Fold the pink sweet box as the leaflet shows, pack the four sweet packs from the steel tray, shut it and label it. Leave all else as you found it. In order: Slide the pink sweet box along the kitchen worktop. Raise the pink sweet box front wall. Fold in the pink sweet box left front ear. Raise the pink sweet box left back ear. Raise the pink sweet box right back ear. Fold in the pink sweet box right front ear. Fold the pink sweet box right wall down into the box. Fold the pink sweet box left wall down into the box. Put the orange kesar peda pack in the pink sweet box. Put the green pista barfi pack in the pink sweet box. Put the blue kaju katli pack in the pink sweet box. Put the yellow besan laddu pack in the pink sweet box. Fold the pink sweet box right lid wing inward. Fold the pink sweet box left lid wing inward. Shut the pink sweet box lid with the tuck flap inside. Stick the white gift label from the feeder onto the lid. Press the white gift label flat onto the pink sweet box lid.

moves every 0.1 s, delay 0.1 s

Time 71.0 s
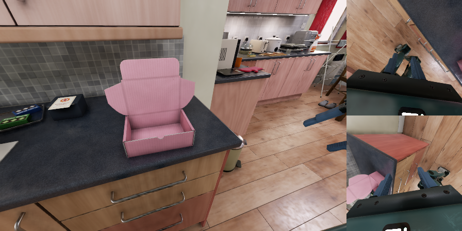C533 R596561316462583541561555443070e632553230 L414558269500600500563500578035e366535220

B505530530
B506533533
B507535536
B507537537
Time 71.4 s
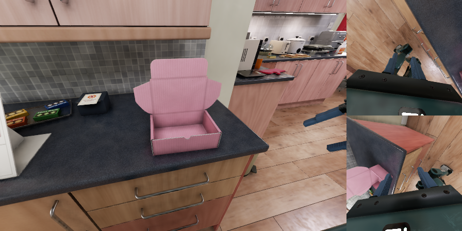C533 R596561316462583541561555443070e632553230 L414558269500600500563500578035e366535220

B507538538
B507539538
B507538538
B507537537
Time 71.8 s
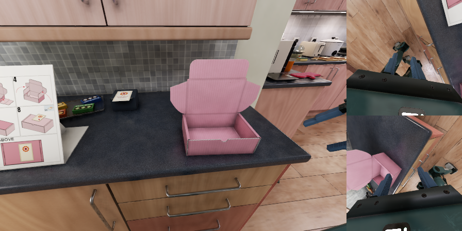C533 R596561316462583541561555443070e632553230 L414558269500600500563500578035e366535220

B507535536
B506533534
B506531531
B505528527
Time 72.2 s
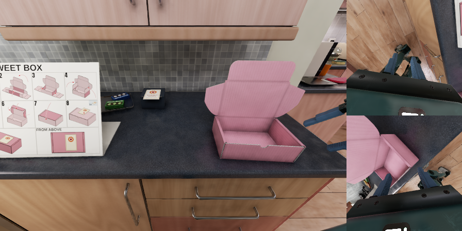C533 R596561316462583541561555443070e630553232 L414558269500600500563499578035e365535219

B505524523
B504519519
B503514515
B502510510
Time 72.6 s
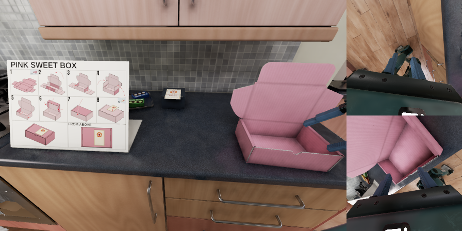C533 R596560316462583541561555443070e631553231 L414558269501600500563499578035e366535219

B501505505
B501503503
B504505507
B508511514
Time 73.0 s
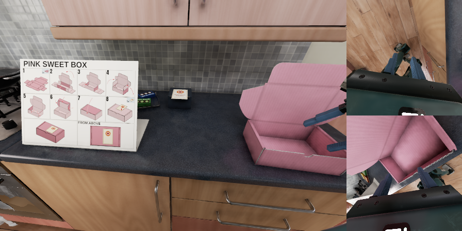C533 R596561316462583541561556443070e631553230 L414558269500600500563500578035e366535220

B513517522
B517523528
B520528534
B522531538
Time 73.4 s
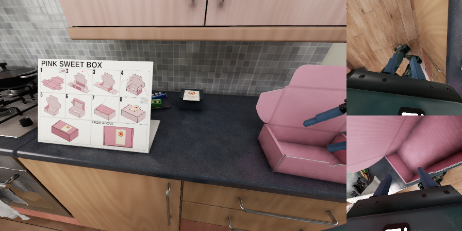C533 R596561316462583541561556443070e632553230 L414558269500600500563500578035e366535220

B523534542
B525536545
B526538546
B527538547
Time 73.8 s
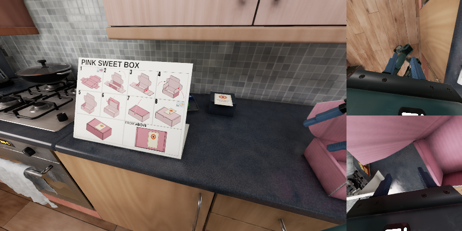C533 R596560316462583541561555443070e629553234 L414558269500600500563500578035e364535219

B526538547
B525536545
B523534542
B522531538
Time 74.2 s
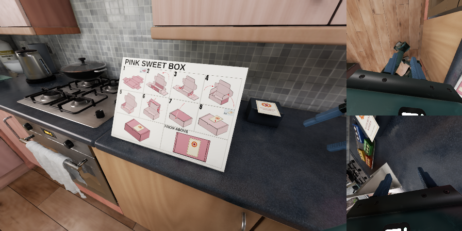C533 R596560316462583541561555443070e630553233 L414558269500600500563499578035e364535219

B519527533
B516522527
B512516521
B508511514
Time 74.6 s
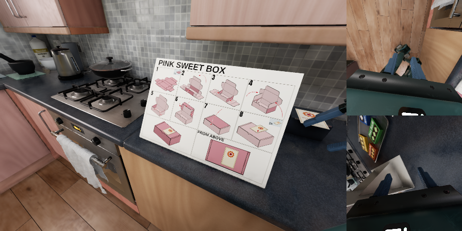C533 R596560316463583541561555443070e632553230 L414558269501600500563499578035e367535220

B504505507
hold
hold
hold
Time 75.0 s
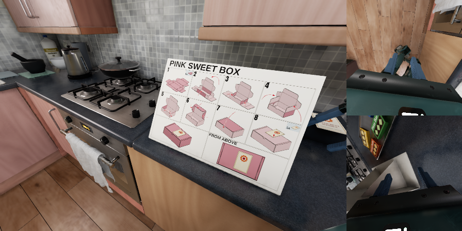C533 R596561316462583541561555443070e632553230 L414558269500600500563500578035e366535220

hold
R502504505498502501500
R505510512496505502500
R507517522493508504500
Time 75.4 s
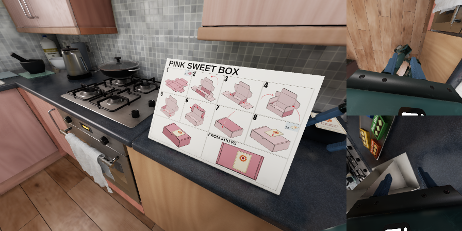C533 R597562318462584540558555440070e632552232 L414558269500600500563500578035e366535220

R508522530491511506500
R504523535489513506500
R499521537488513506500
R491517538488513505500
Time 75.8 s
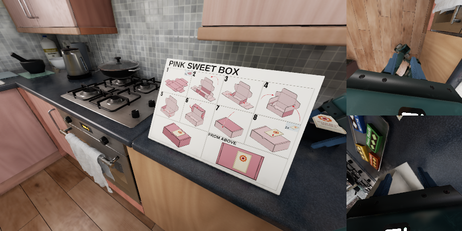C533 R598572332462586533542548423070e633546243 L414558269500600500563500578035e366535220

R485514538487513504500
R480511538487513503500
R477508537487513503500
R472506537487513502500
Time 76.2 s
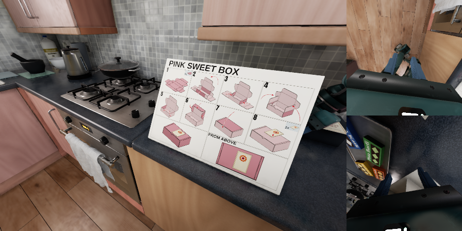C533 R590577348462590523524533409070e631542264 L414558269500600500563500578035e366535220

R469504537487513501500
R466503536487513501500e475486550
R464501535487514501500e470487551
R464498535488513500500e466488547
